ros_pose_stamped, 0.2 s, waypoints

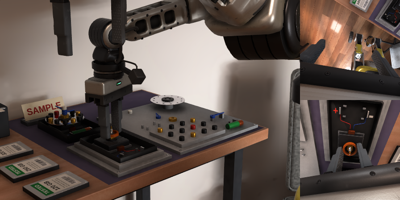R 457 45 901, 0 -1 -100, -9 100 -1, 32. L 298 271 1142, 0 0 -100, 0 -100 0, 110. Base. Camera -190 824 1266, 55 -79 -28, -82 -57 -1
right_pose: {position: {x: 0.4574, y: 0.0453, z: 0.9006}, orientation: {x: 0.043, y: -0.999, z: 0.003, w: 0.002}}
right_gripper: {position: 0.0324}
left_pose: {position: {x: 0.2983, y: 0.2712, z: 1.1420}, orientation: {x: 1.000, y: -0.001, z: 0.000, w: 0.001}}
left_gripper: {position: 0.1100}
base: {forward: 0.0000, left: 0.0000, turn_left: 0.000}

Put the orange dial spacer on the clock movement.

right_pose: {position: {x: 0.4574, y: 0.0453, z: 0.8936}, orientation: {x: 0.048, y: -0.999, z: 0.003, w: 0.002}}
right_gripper: {position: 0.0294}
left_pose: {position: {x: 0.2984, y: 0.2712, z: 1.1420}, orientation: {x: 1.000, y: -0.001, z: 0.000, w: 0.001}}
base: {forward: -0.0001, left: 0.0001, turn_left: 0.000}
